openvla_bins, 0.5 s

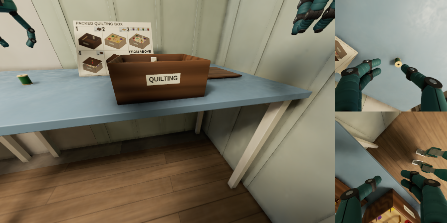R 280 -178 226, 0 86 52, -44 46 -77, 42, tips 0 -30 146, 12 29 147, -12 29 147. L -561 -257 415, -11 81 57, -63 39 -67, 43, tips 0 31 145, 12 -30 147, -12 -30 147. Base. Head 43 32. Camera 161, 0 -85 -52

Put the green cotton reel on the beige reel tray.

128 128 128 128 128 128 85 128 128 128 128 128 128 128 128 128 75 152 149 131 112 120 87 128 128 128 128 128 128 128 128 128 128 128 128 128 128
